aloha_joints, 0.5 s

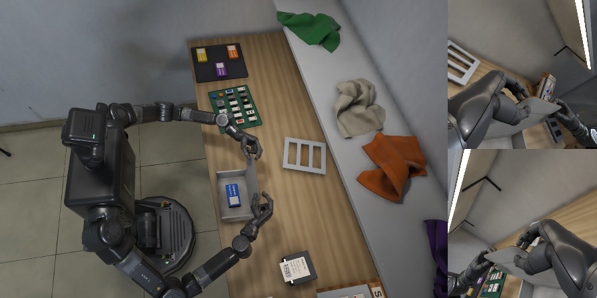R joints 40 38 -44 84 120 -26 19, 571 -86 1062, -1 99 -10, 100 1 -2, 18, tips 15 31 124, 24 64 125, 6 65 125, -10 40 65, -21 39 59. L joints 35 34 -33 84 109 -33 24, 570 95 1061, 0 -99 -10, -100 0 3, 17, tips 15 -32 124, 24 -64 125, 6 -65 125, -10 -40 66, -21 -39 59. Torso joints 374. Base. Camera 336 -469 2234, 9 46 -88, 99 -12 3
[0.608, 0.594, -0.578, 1.474, 1.899, -0.569, 0.427, 0.17, 0.015, -0.032, 0.124, 0.024, -0.064, 0.125, 0.006, -0.065, 0.125, -0.010, -0.040, 0.066, -0.021, -0.039, 0.059, 0.702, 0.662, -0.767, 1.468, 2.100, -0.458, 0.328, 0.19, 0.015, 0.031, 0.124, 0.024, 0.064, 0.125, 0.006, 0.065, 0.125, -0.010, 0.040, 0.065, -0.021, 0.039, 0.059, 0.374, 0.000, 0.000, 0.000]

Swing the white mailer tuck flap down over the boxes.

[0.608, 0.594, -0.578, 1.474, 1.899, -0.568, 0.428, 0.10, 0.015, -0.035, 0.125, 0.024, -0.058, 0.125, 0.006, -0.060, 0.125, -0.010, -0.040, 0.067, -0.021, -0.039, 0.060, 0.702, 0.663, -0.768, 1.469, 2.100, -0.457, 0.329, 0.09, 0.015, 0.035, 0.124, 0.024, 0.058, 0.125, 0.006, 0.059, 0.125, -0.011, 0.040, 0.066, -0.021, 0.038, 0.059, 0.374, 0.000, 0.000, 0.000]
